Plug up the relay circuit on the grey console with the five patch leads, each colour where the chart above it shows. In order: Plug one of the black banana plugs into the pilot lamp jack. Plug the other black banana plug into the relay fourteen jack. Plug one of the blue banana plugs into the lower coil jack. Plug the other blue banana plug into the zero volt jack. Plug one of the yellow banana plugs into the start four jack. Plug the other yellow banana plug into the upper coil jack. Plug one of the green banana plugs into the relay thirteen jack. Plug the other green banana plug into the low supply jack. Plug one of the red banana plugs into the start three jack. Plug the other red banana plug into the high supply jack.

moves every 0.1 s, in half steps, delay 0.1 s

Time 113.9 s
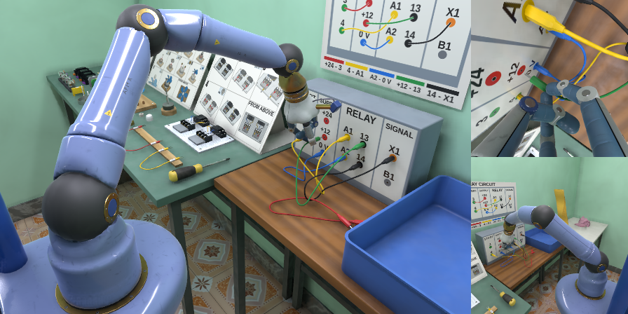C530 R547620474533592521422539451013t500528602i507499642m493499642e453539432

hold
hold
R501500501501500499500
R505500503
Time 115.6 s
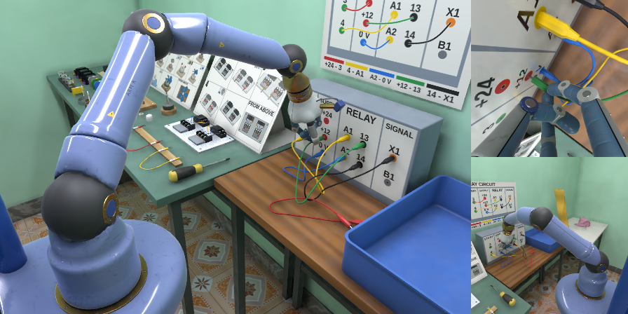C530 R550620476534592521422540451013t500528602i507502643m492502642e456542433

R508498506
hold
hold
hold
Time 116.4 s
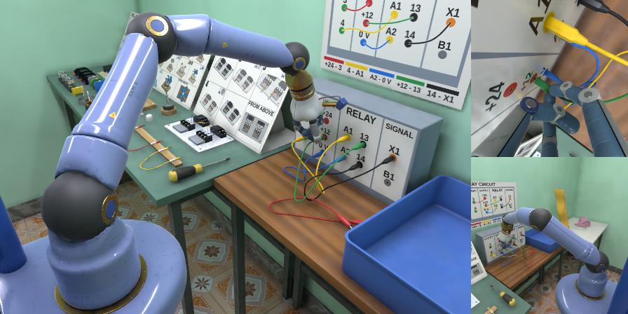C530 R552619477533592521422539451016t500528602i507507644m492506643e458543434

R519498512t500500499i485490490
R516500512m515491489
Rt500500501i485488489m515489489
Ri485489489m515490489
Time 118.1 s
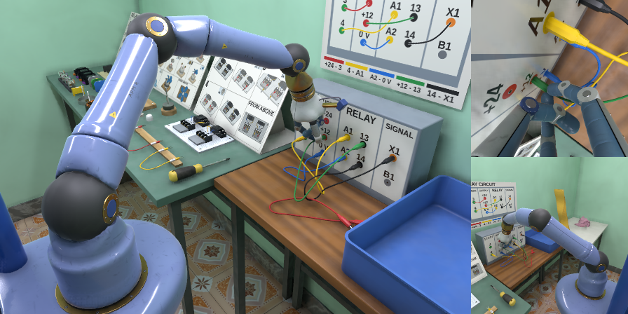C530 R551620477534592521423540451013t500528602i507501642m492501642e457543434

Rt500499498
Ri509505500m491505500
Ri507505504m494505504
Ri503503504m498504504
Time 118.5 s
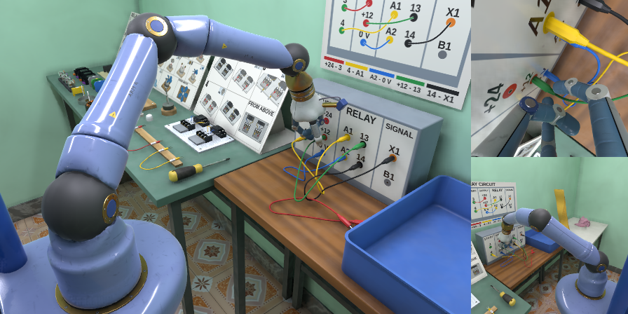C530 R551620477534592521423540451027t500528600i516507642m483507642e457543434

Rt500500501i500502504m501502504
Rt500501501m502501502
Rt500501502
hold
hold
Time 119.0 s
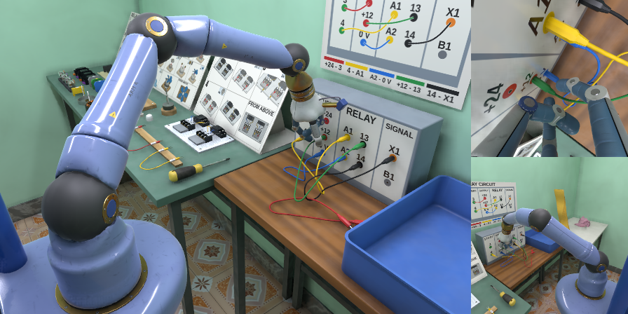C530 R551620477534592521423540451029t500529602i517509646m483510646e457543434

R496484498
R491464492499500499500
R482438476497500497500
R471422459495498497500
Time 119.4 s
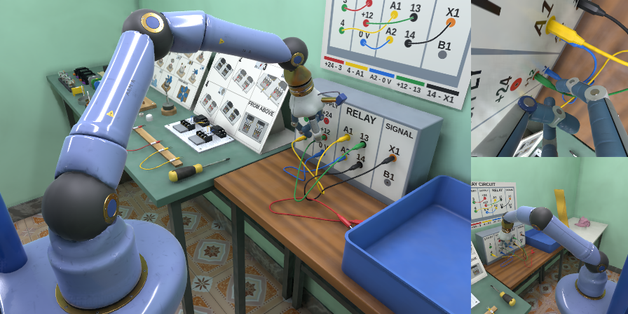C530 R549613475535591521423541451029t500529603i517509646m483510646e453539432

R465426448488482495500
R464442444481462490500
R469462447472446487500
R473476455468436485500
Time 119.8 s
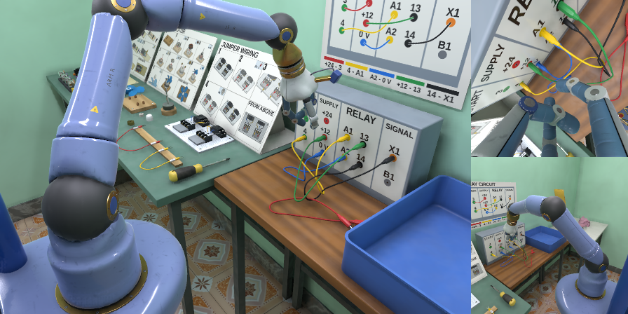C530 R542600463537591518440538429029t500529602i517509646m483510646e445527422

R478486460465428485500
R481490463465426485500
R484494466465428485500
R485496468464428487500
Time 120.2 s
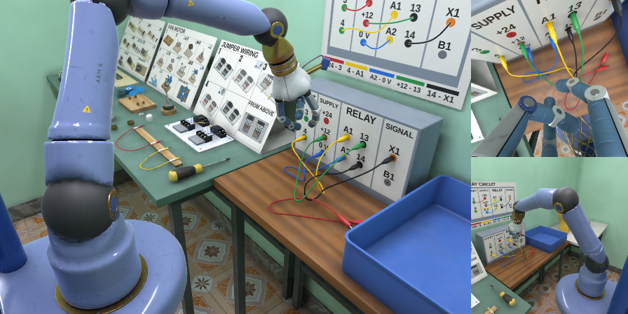C530 R537598455538591515490520403029t500529603i517509646m483510646e442520412

R488498468465426488500
R486500467465426488500
R488502468465426488500
R489504470462426488500
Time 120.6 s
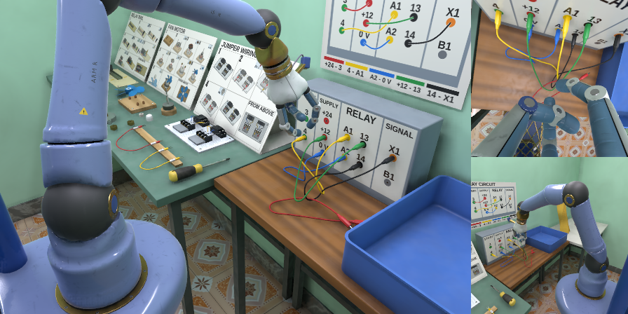C530 R534598448539591512544493411029t500529602i517509646m483510646e442515403

R492504470464426489500
R493504468464426489500
R495506467462426491500
R496508469462426491500
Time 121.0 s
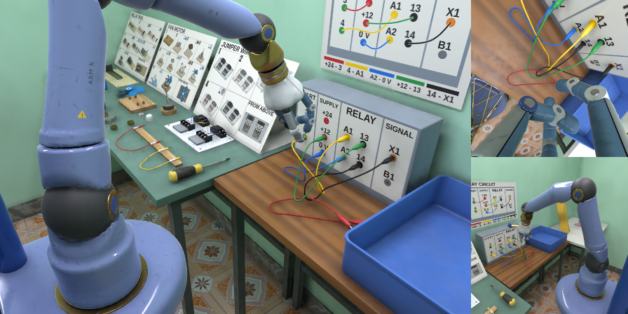C530 R533599442541591509582468452029t500529603i517509646m483510646e443513396

R496508469462426491500
R496506469462426491500
R499506472462426494500
R502508472462426494500
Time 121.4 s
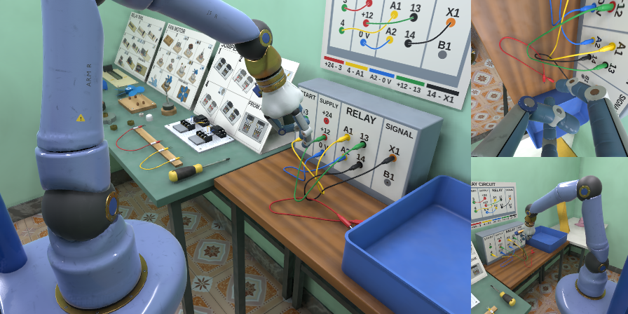C530 R532601435542590507590457512029t500529602i517509646m483510646e444511390

R503510470462426494500
R503510470461426492500
R504510472459426493500
R506510473461426495500
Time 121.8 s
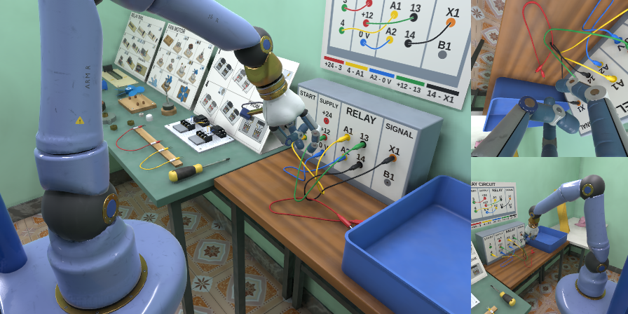C530 R533603429543590504565465567029t500529602i517509646m483510646e445510386

R507510475461426495500
R508512476459428496500
R510512475459428496500
R511514477459426496500
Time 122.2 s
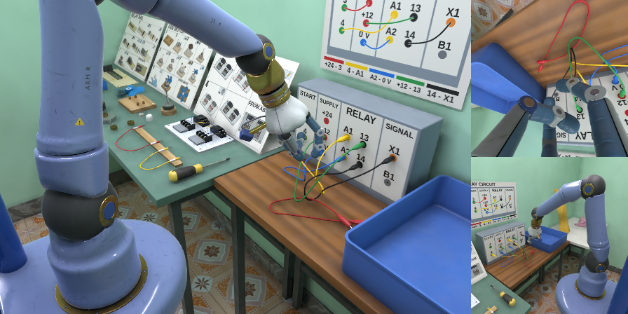C530 R535606424544590501518489598029t500529602i517509646m483510646e447510385

R510514478459426496500
R512516481460428498500
R514518482459428499500
R514518482459428499500
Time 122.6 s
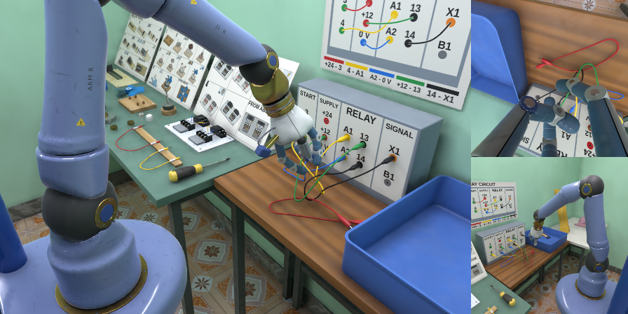C530 R537609419546589499465519592029t500529602i517509646m483510646e449511386

R514520482458428498500
R517524483459430499500e513508518
R521530484459430499500
R524538484460434501500
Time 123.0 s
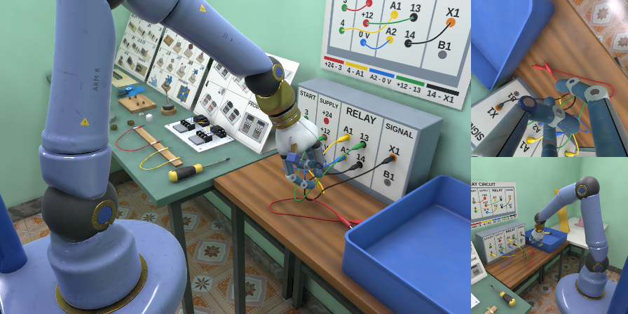C530 R541615415547588496426542552029t500529603i517509646m483510646e452512389

R534554484466446501500
R547570487473460500500
R561580502485480498500
R571580517492494497500
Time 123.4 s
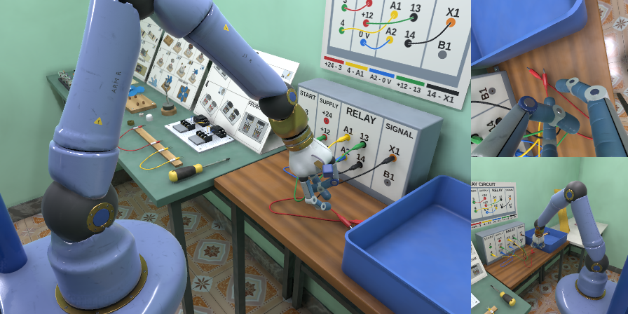C530 R551628413548587492415549519029t500529602i517509646m483510646e464519399

R569562530496500496500
R559540533498502494500
R542520529
R526510520
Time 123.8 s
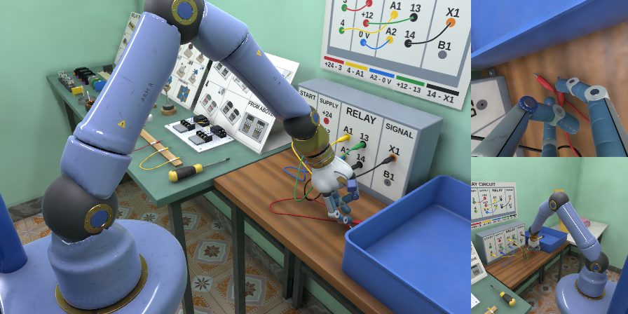C530 R563638419550586489416551517029t500529603i517509646m483510646e475529408

R514502509
hold
R501498501500500500500
hold
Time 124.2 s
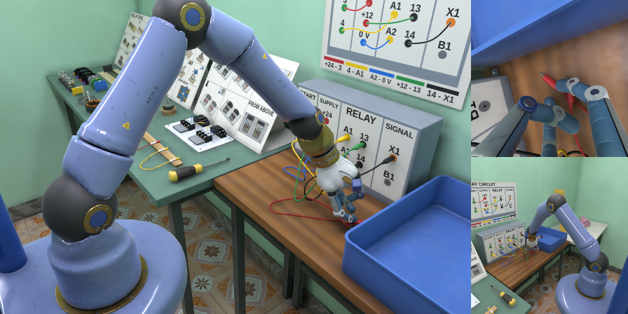C530 R565639420550586490416551518029t500529602i517509646m483510646e476530409

R500500500
hold
R504500499500502500500
R509502498500504500500
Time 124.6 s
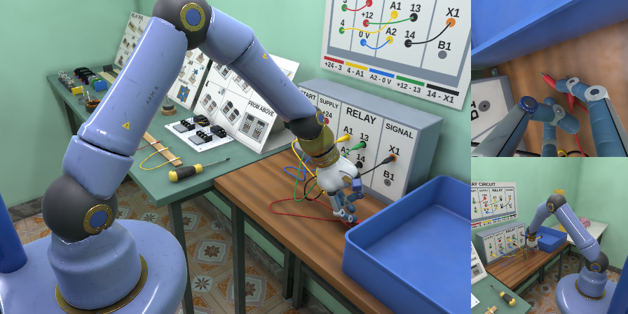C530 R565639420550586489416551518029t500529602i517509646m483510646e476531409

R510506499500504500500
R510510499
R513516499
R513520497
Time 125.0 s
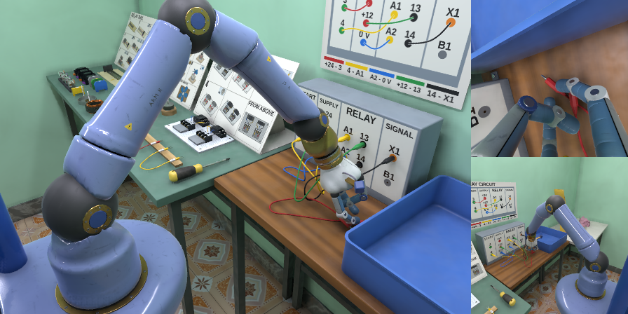C530 R568641420550586488416551520029t500529602i517509646m483510646e479533410

R509520498
R500514500
R483508505
R468502507m500500501
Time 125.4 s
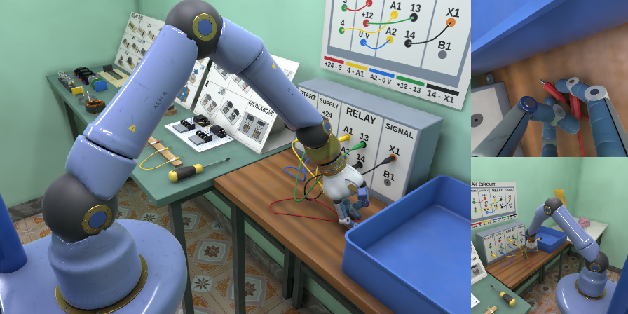C530 R567644420550586488416551520028t500529602i516508646m484508646e479534411

R477502504500502500500i500502501m499502502
R496502501i501503502m499503502
R506506498i501504503m498505503
R506510498i501505503m498506503
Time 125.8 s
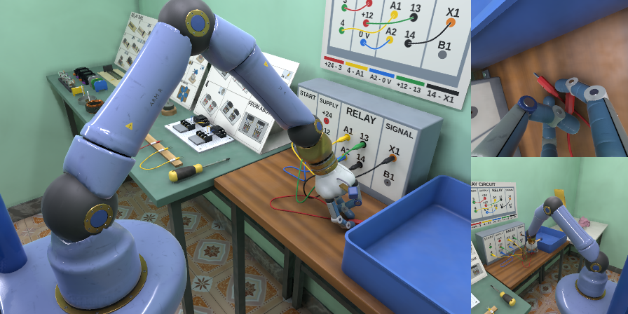C530 R565644421550586488417551520027t500529603i516509647m484509647e478534412

Ri502506503m497506503
Ri503507502m495507502
Ri504507502
Ri505508501m493508501
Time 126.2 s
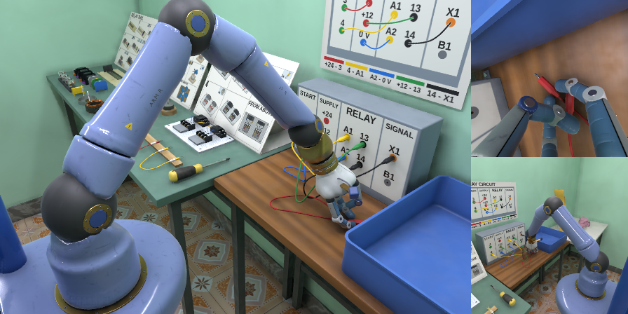C530 R565644420550586488417551520027t500529602i515509647m484509647e478534412

hold
hold
hold
hold
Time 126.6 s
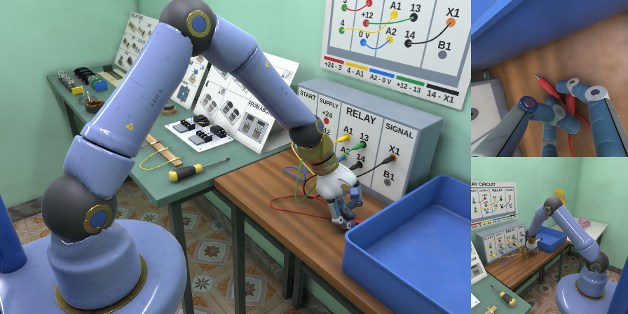C530 R565644420550586488417551520028t500529603i516510645m483510645e478534412

Ri489492497m511493498
Ri486491493m513492495
hold
Ri492495496m507497497
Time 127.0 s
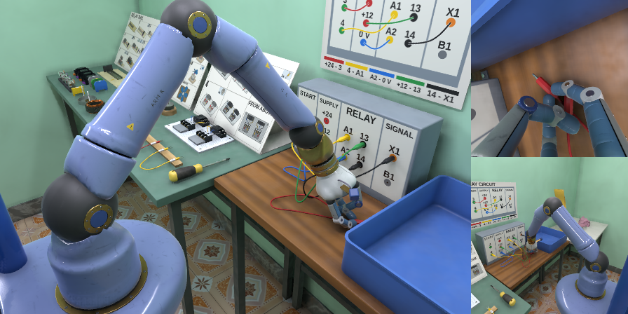C530 R565645420550586488416551520016t500529602i508503642m490503643e478535413

Rm507499498
Rm508498498
Ri493498497m509497497
Rt500499498i493497497
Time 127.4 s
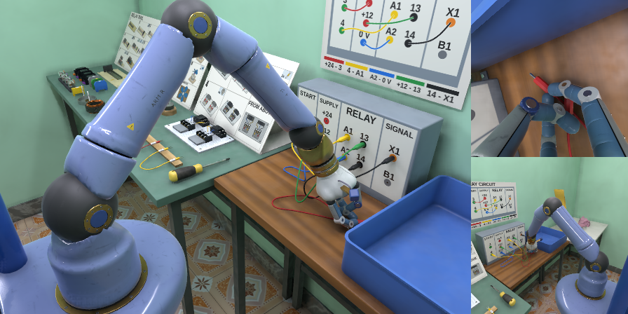C530 R565645420550586488417551520015t500529603i508502643m491502644e478534413

Ri492497497m509497496
Rm508498497
hold
hold
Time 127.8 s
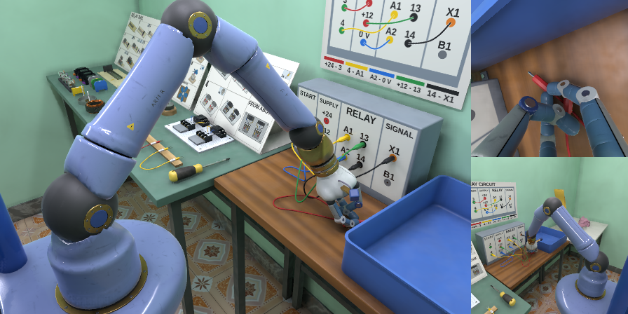C530 R565645420550586488417551520013t500528601i507500643m492500644e478534413

hold
Rt500501502i484497490m516497490
Ri483497489m517497490
Rm516498490
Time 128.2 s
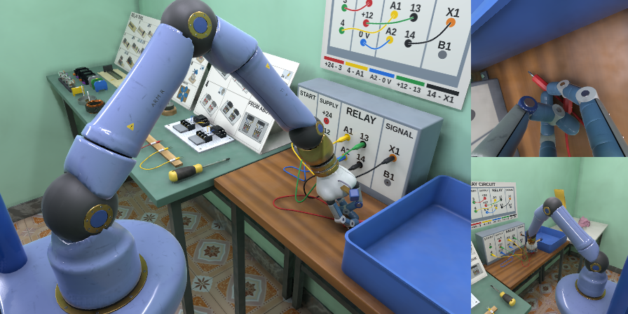C530 R565645420550586488417551520013t500528602i507500643m493499643e478534413

Rt500500499
Rt500499498
hold
hold
hold
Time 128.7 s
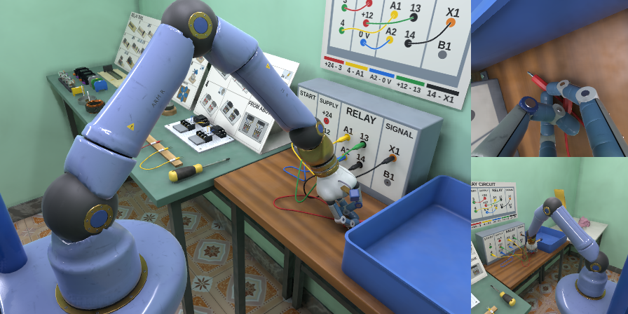C530 R565645420550586488417551520012t500528600i507500643m493499643e478535413

hold
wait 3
R495494494
R488486489
R477472480
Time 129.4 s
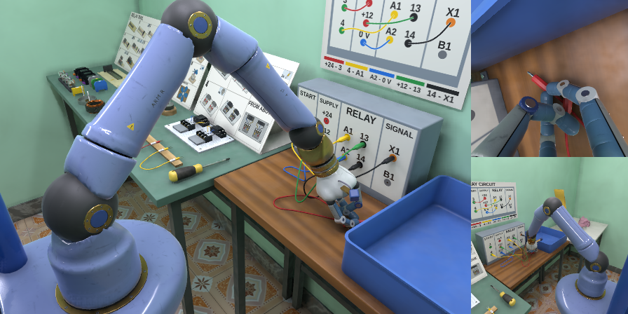C530 R565644420550586488417551520012t500527601i507500643m493499643e477533412

R466458474503498500500
R455440473504498502500
R446426478503498503500
R440420492501494504500
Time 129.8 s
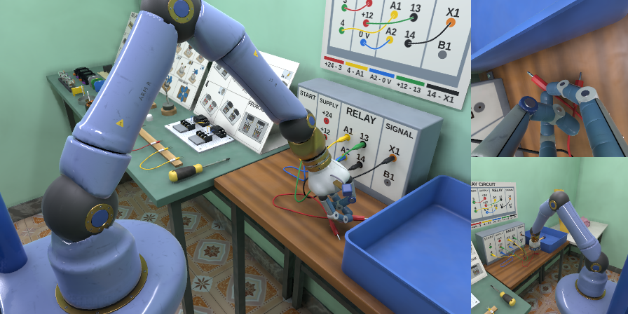C530 R557634415550586491416551521012t500528600i507500643m493499643e468522403

R437418508500488506500
R438426526498482507500
R438436542498478507500
R439448555495474507500
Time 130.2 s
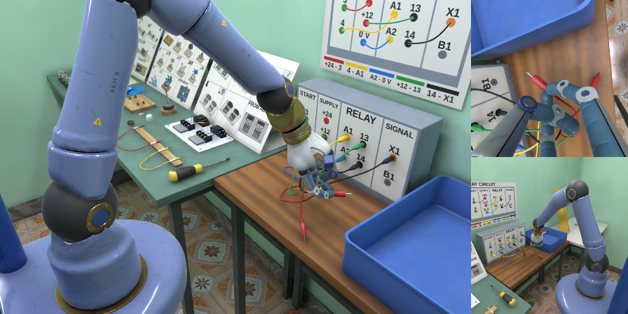C530 R543618418548588496413548512012t500527601i507500643m493499643e455513390

R441456563495470507500
R445464573495468507500
R449470578497468505500
R454480584496468504500
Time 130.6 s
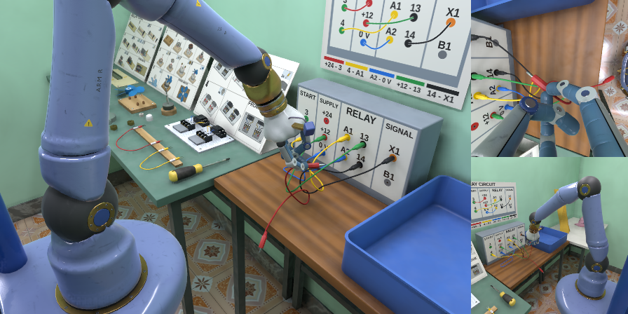C530 R531609432544590503411545491012t500528600i507500643m493499643e450511386

R458484588496466504500
R465488590497466503500e500506530
R471492590500468503500
R479496594499468501500
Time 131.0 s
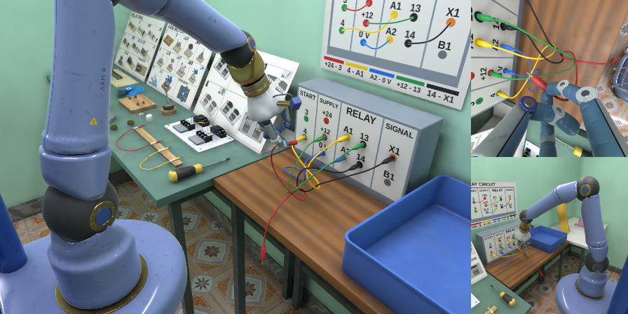C530 R523606451541591511415542469012t500528600i507500643m493499643e450512392

R489498596499468501500
R503502596501470501500
R519506593503474500500
R539512586506482500500
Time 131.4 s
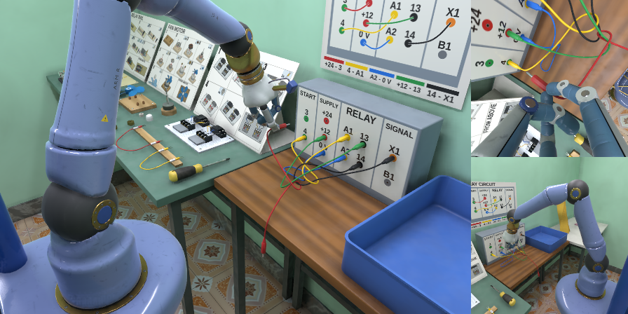C530 R522606472537591519424541450012t500527601i507500643m493499643e456517402

R552518577507490502500
R553522557507496502500
R546524537506498500500
R534520520
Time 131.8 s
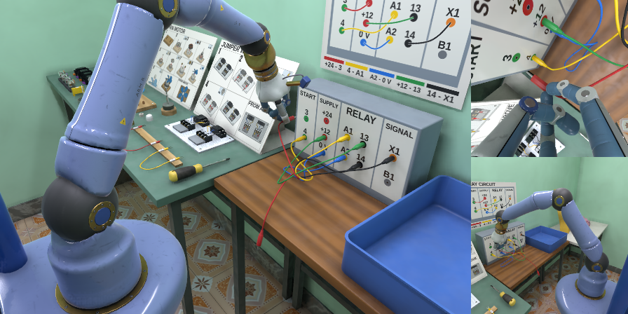C530 R532610487534591523427541446012t500528600i507499643m493499643e466526411

R522516510504500499500
R508508503
R501502501
R500500500
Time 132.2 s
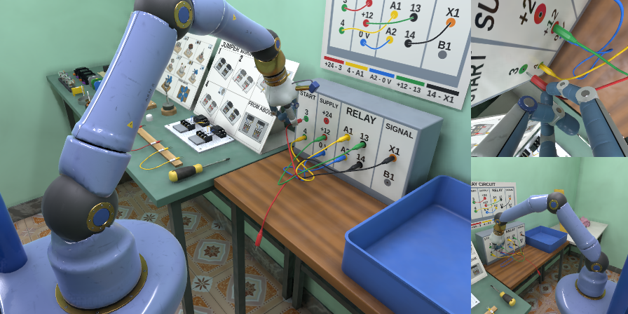C530 R536613489534590525427543446012t500527601i507499643m493499643e468528413

hold
hold
R504498502498500504500
R505498503495500507500
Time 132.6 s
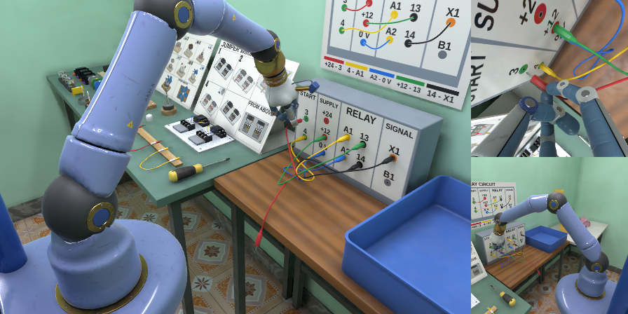C530 R536613489534590525427543446012t500528600i507500643m493499643e469528413

R507500505
R507500505
R510498505
R511498506
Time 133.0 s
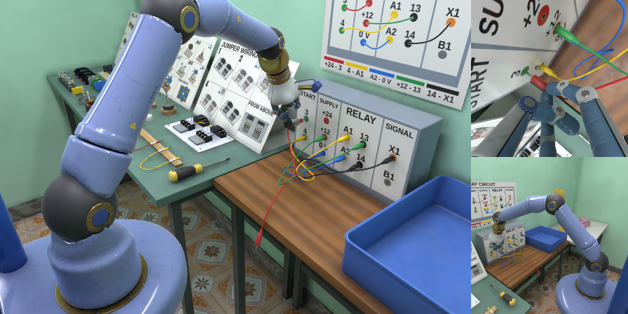C530 R537613490532592523426539446012t500528600i507499643m493499643e471530414

R509498508
R509496508
R512496508
R512496508
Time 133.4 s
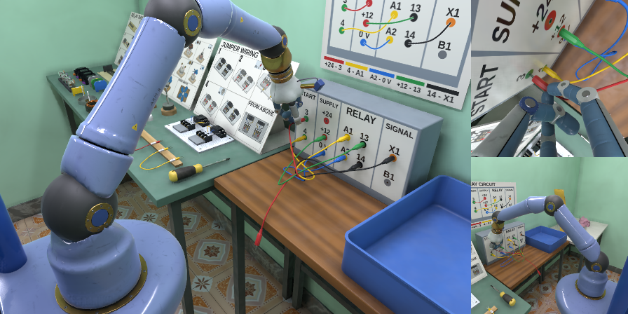C530 R539612491531592523426539445012t500527601i507502643m493502643e472532415

hold
hold
hold
R510500505
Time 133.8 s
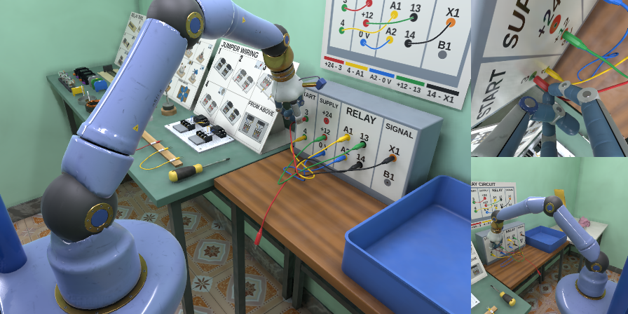C530 R540612491531592523426539445013t500528600i507503643m493503644e472532415

R514498509
R516498512
R519498512
R519498512
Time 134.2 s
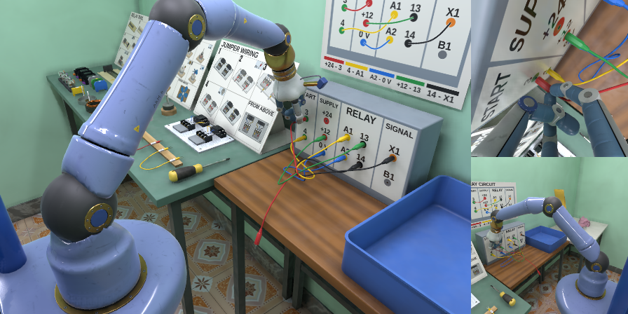C530 R541612492531592523426539445015t500527601i507507644m493506644e474534416

R518498511
Rt500500499
Ri483488488m516489489
R511500506m516488489
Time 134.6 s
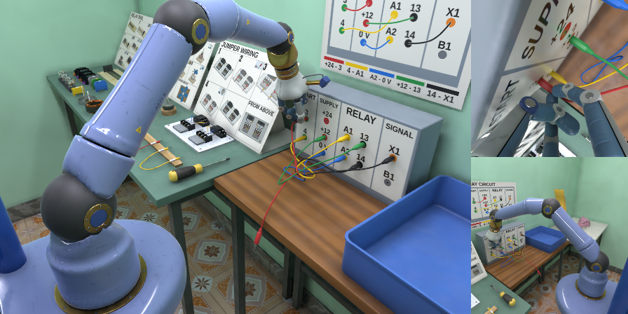C530 R542611493531592523426538445018t500527600i507509645m493509645e475535417

Rt500500501
R510500505m516489489
R503502500
R496504496
R492504494
R492504494
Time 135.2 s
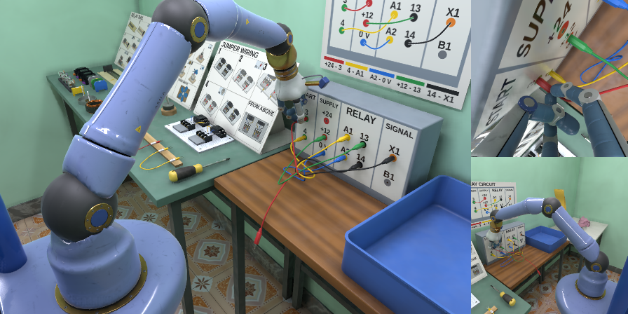C530 R541612493531592523426539445013t500527601i507504644m492504644e473533416

R496502496
hold
hold
Ri508505499m492505499
hold
